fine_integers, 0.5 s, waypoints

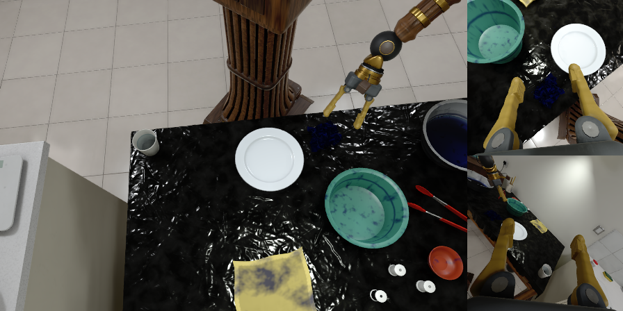R 335 -118 418, 33 94 -6, 89 -28 37, 100. L 271 469 186, 65 3 -76, 30 -93 21, 80. Camera 773 509 958, -27 -27 -93, -61 79 -5
33499,-11808,41823,-13461,-14110,-16643,10000,27074,46939,18590,28051,5532,10454,8000

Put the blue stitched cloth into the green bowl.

33504,-11784,41818,-13457,-14113,-16636,10000,25012,43833,6501,29933,11887,4698,8000
